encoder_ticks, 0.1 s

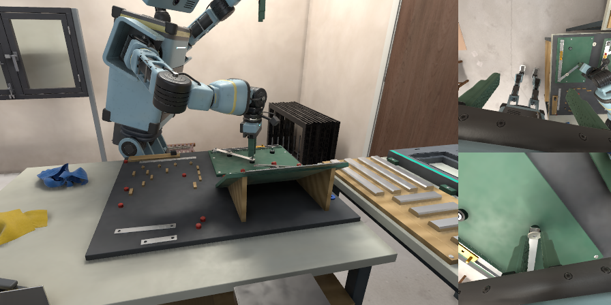R joints 75 56 -75 103 71 -83 59, 450 -317 71, 0 0 -100, -24 -97 0, 20. L joints 142 0 -87 46 -64 115 -126, 483 16 556, 0 0 -100, 0 -100 0, 110. Torso joints 482. Base. Camera 419 -1247 445, -6 92 -38, 100 6 0
2904,2690,1195,3219,2860,1102,2721,20,3660,2044,1057,2577,1323,3361,614,110,482,0,0,2048

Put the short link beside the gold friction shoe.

2907,2687,1196,3210,2867,1098,2715,20,3659,2044,1057,2577,1323,3361,614,110,482,0,0,2048
